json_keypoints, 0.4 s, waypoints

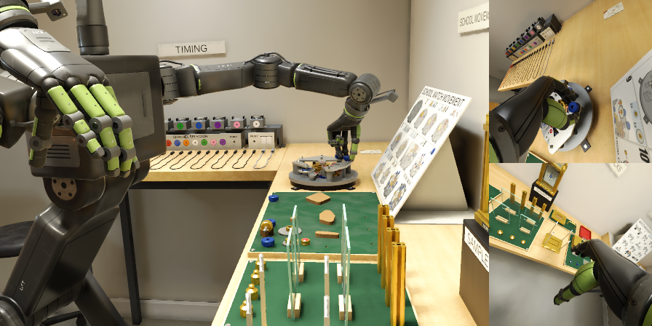R 350 -458 254, 0 0 -100, 100 0 0, 96, tips 15 -12 123, 21 106 124, 4 106 125, -13 107 122, -28 104 102. L 489 479 67, 0 0 -100, 66 -75 0, 25, tips 15 -27 124, 23 -66 125, 6 -67 125, -10 -40 66, -22 -39 59. Base. Camera 683 -835 344, -36 91 -21, 93 35 -5
{"right": {"points": [350.5, -457.7, 373.8, 292.2, -457.5, 254.0, 408.2, -457.6, 253.7], "thumb": [15.0, -12.0, 123.1], "index": [21.1, 105.6, 124.2], "middle": [4.0, 106.3, 125.3], "ring": [-12.5, 106.7, 121.6], "little": [-28.1, 104.4, 102.2]}, "left": {"points": [488.7, 479.3, 186.7, 503.7, 461.9, 66.8, 474.3, 495.6, 66.6], "thumb": [14.8, -26.8, 124.0], "index": [23.3, -66.3, 125.4], "middle": [6.4, -66.8, 125.5], "ring": [-9.8, -40.3, 66.1], "little": [-21.5, -38.7, 59.4]}, "base": [0.0, 0.0, 0.000]}

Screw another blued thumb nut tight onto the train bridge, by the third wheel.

{"right": {"points": [350.4, -457.8, 374.0, 292.1, -457.5, 254.2, 408.1, -457.6, 253.9]}, "left": {"points": [489.2, 479.1, 187.8, 511.2, 473.3, 68.0, 468.6, 484.3, 67.7], "thumb": [14.9, -27.1, 124.0], "middle": [6.4, -66.9, 125.4], "ring": [-9.8, -40.4, 66.1], "little": [-20.9, -38.6, 59.5]}, "base": [0.0, 0.1, 0.000]}
